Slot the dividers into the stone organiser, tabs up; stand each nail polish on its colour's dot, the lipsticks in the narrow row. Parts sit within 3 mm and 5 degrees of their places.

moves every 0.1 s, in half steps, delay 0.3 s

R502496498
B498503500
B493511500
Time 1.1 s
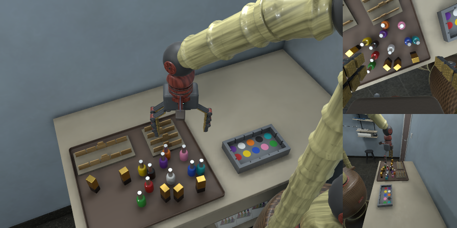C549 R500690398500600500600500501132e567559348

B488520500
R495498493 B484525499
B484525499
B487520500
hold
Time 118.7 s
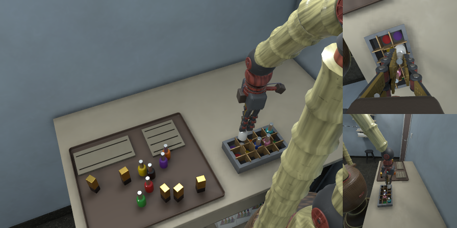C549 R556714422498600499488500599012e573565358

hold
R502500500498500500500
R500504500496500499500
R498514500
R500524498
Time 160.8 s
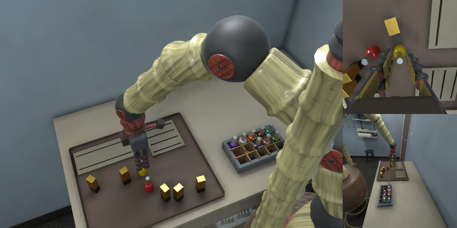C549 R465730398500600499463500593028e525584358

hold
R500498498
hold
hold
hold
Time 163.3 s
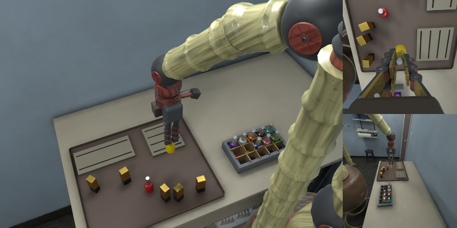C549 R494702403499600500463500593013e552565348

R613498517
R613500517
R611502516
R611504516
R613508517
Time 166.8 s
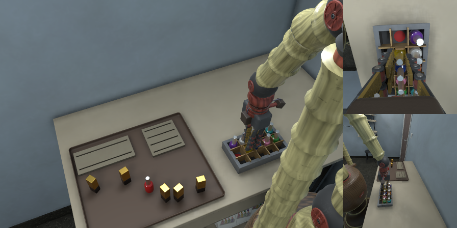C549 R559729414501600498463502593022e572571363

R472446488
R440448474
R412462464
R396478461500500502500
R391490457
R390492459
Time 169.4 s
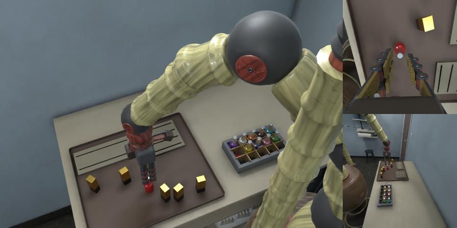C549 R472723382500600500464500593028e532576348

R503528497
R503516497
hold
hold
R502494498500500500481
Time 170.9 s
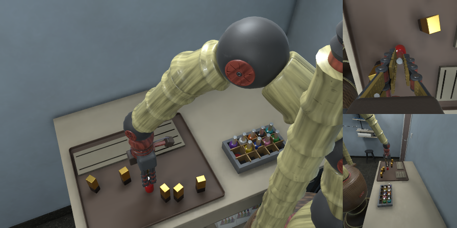C549 R472730382499600500463500593013e529579350

R502488498
R500476498
R500458498
R508446500
R535438510
R567438523
R593452533
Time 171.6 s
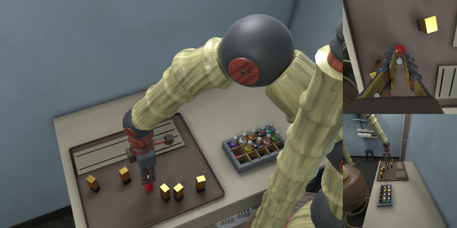C549 R472726382499600500463500593012e531577348

R608470538
R612486539
R612490539
R612494539
R615496538
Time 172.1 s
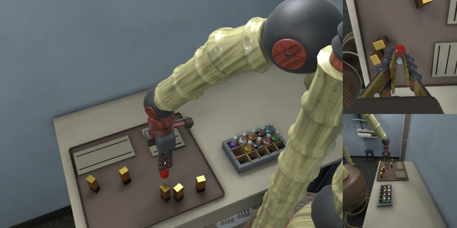C549 R489715388498600499463500593012e546568346

R615498538
R614498540503502497500
R614498540
R612498539
R613498537
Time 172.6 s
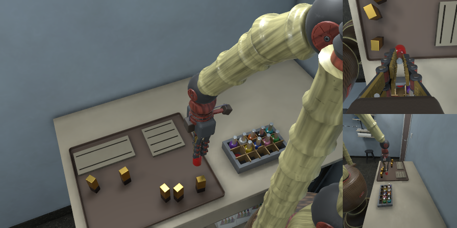C549 R516714398498600499463500593012e560565347

R606498538
R586498529
R559498519
R531498509
hold
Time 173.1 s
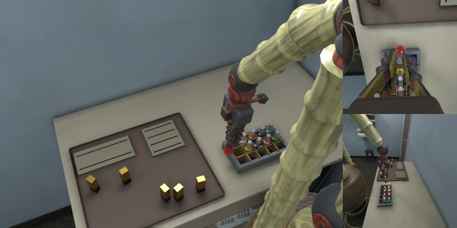C549 R543714408498600500463499593012e571563349

hold
hold
hold
R502510498498500502500
R500526498496500501500
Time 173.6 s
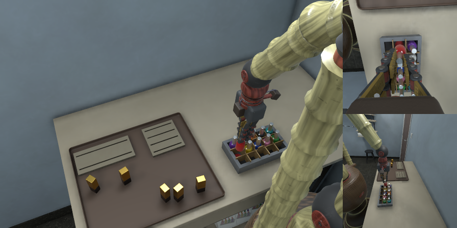C549 R551714411500600500463499593012e573563350

R501544496
R500550498
R503546497
R503536497
R503524497
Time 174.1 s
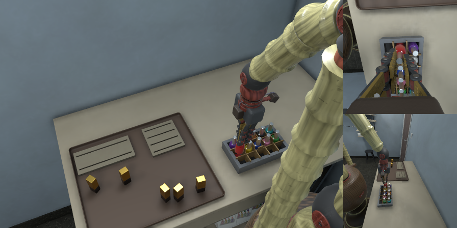C549 R551719411499600498463502593012e571566355

R502512498500500500510
R500504498
hold
hold
hold
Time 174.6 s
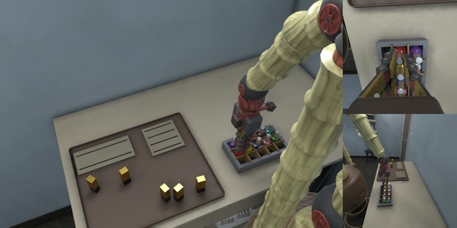C549 R551728411499600498463502593012e569570361

hold
hold
hold
hold
R502496498
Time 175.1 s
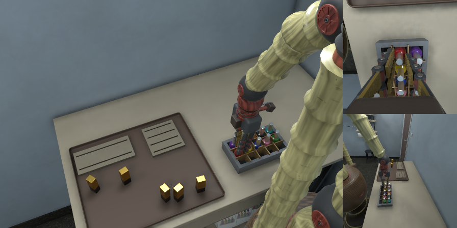C549 R551729411499600498463502593022e569570361

R502488498
R502472498
R492450490502510500518
R475432474500526500500
R457434462500544500500
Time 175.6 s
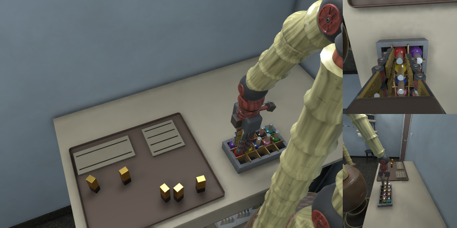C549 R551727411499600498463502593022e569570361

R449454454500560500500
R449478454498570500500
R452492457498572500500
R453496461498574500500
R455498461500574500500
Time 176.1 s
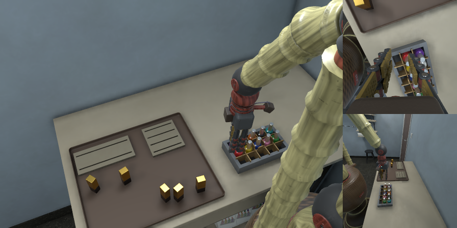C549 R542715403499600500496500600038e570563348

R456498459500574502500
R458498458500574502500
R456498458500574502500
R454502457500574502500
R449512454500572502500
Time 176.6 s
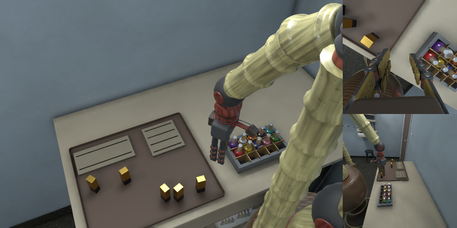C549 R531714394500600500557500582040e567562343

R444526449498568502500
R453538455498554502500
R472540471500530502500
R490530488500512502500
R499514496
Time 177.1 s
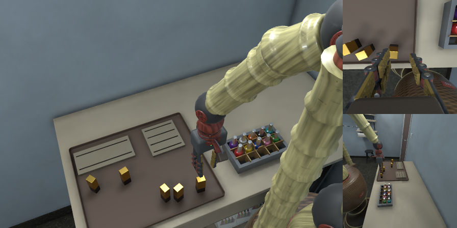C549 R518718383501600500594499535040e562563341

hold
hold
R503512497500498500500
R503526497
R503532497500498500500
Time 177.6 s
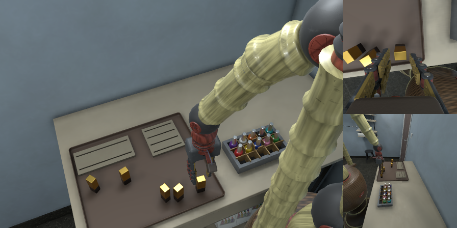C549 R515723380500600500597500526040e556566343

R502526498
R503516497
hold
hold
R502496498502500500481
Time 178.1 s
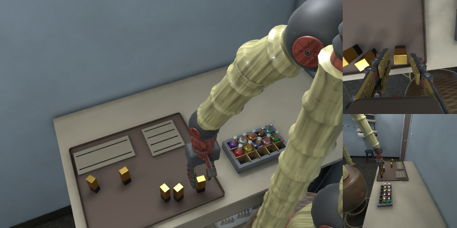C549 R515730380500600500596500527040e552569347

R502496498
hold
hold
hold
hold
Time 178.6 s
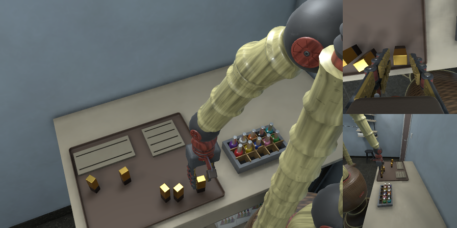C549 R515730380500600501596500527040e552570347

hold
hold
hold
R502496498500500500492
hold
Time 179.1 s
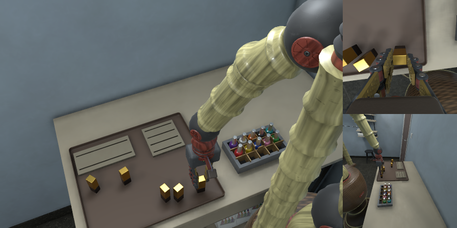C549 R515730380500600501596500527027e552569347

R502488498
R500478498
R500460498
R506446499
R530432513500498500500
R558430527
R585444541498498500500
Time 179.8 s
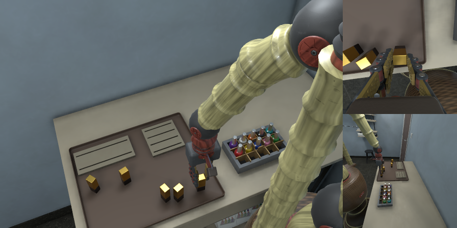C549 R515726380500600501596500527027e554568345

R600462549500498498500
R608480550500496498500
R607488552501496496500
R608494550501496496500
R608496550501494496500
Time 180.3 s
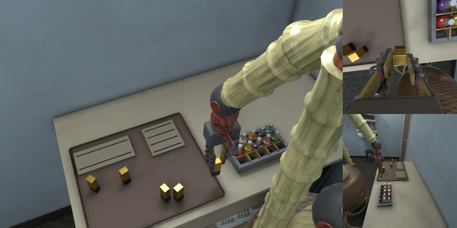C549 R530713387499600500596501529027e569561338

R610498551
R612498551501494496500
R612500551
R610502551503496497500
R608506549501496496500
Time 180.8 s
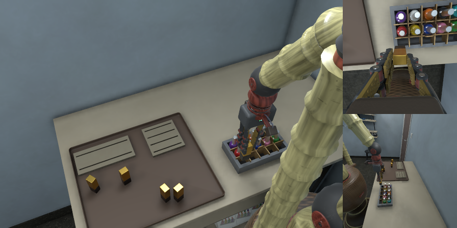C549 R556711401498600499594502533027e577560340

R602508547501496496500
R580512536
R552512524
R525508510
hold
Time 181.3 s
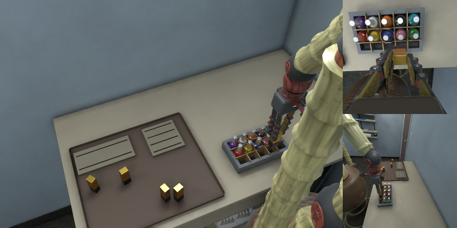C549 R582712414499600499593502536027e583562349

R503500497
hold
R502498498
R502502498500498502500
R502512498
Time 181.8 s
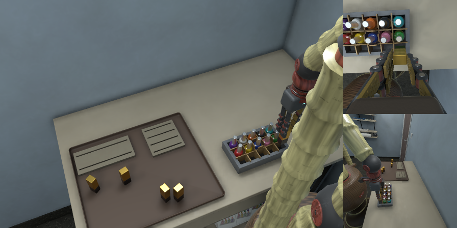C549 R589714417500600500593500537027e585564353

R503528497
R500542498
R500548498
R500544498
R502530498
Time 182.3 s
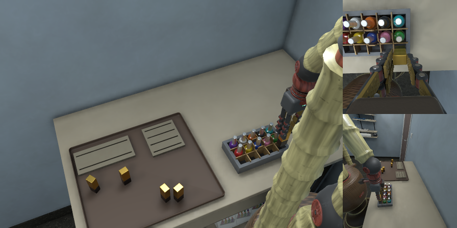C549 R589717417499600499593501537027e586565356

R501518496
R501508496502500500510
R501502496502500500505
hold
hold
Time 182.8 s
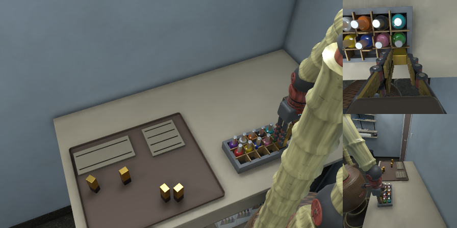C549 R589727417499600499593501537027e586570363

hold
R502498498
hold
hold
hold
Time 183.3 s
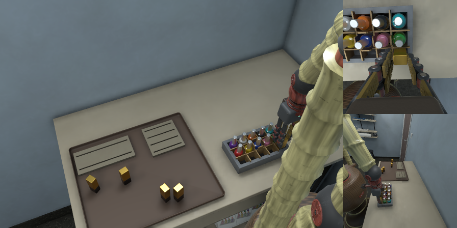C549 R589728417499600500593501537032e586570363

hold
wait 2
R500482498500500500503
R498464498500500500503
R485438493500500500503
R465426482500498500503
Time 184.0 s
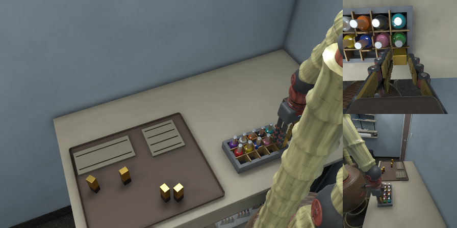C549 R589728417499600500593501537032e586570363

R437434472500496500500
R415456461500494502500
R401474458498492502500
R399482457498492502500
R399490455498492502500
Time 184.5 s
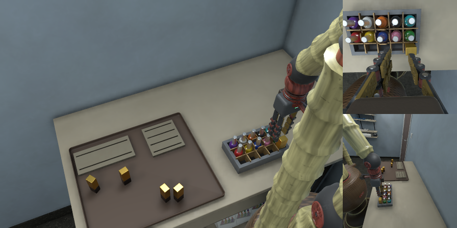C549 R580714413500600501592500539035e583563350

R400494453500490502500
R398496453499490504500
R398498453499490504500
R397498455499490504500
R400498453499488504500
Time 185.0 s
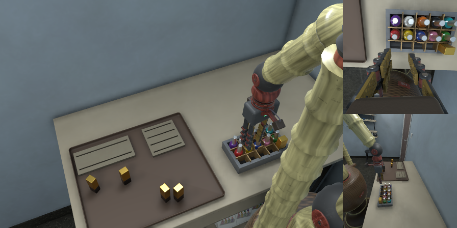C549 R555711402501600501589499546035e576560341

R400498453499488504500
R400498453497490503500
R398500453498490502500
R398500453498490502500
R398502453499490504500
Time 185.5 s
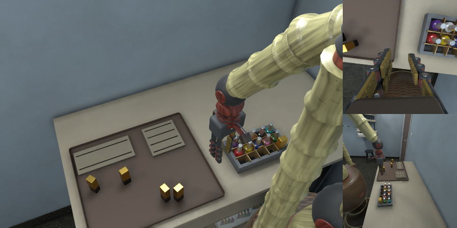C549 R530711391500600501584499554035e570560339

R397504455499490504500
R400508453499492504500
R402516454497492503500
R411532458497494503500
R424546465
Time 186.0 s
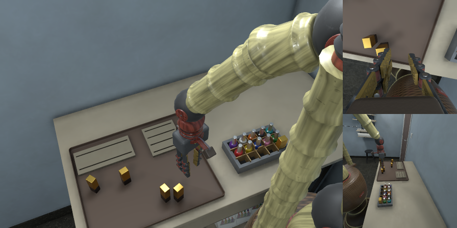C549 R504711380501600501579499561035e558562339

R454548477500498502500
R482540488
R501524496
hold
hold
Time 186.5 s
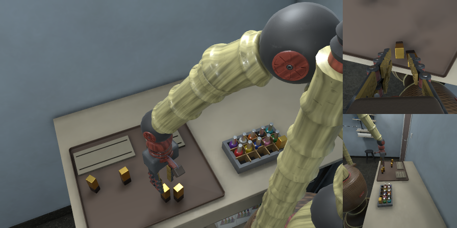C549 R486721373501600501577499564035e543569341

hold
hold
hold
R502512498
R502526498500498500500
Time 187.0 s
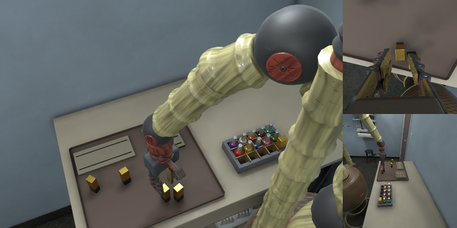C549 R486723373500600500577500564035e541570342

R502534498
R500528498500500502480
R502516498
hold
hold
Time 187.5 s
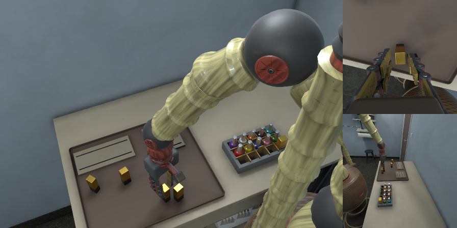C549 R486728373500600500576500564035e538573344

hold
hold
hold
hold
hold
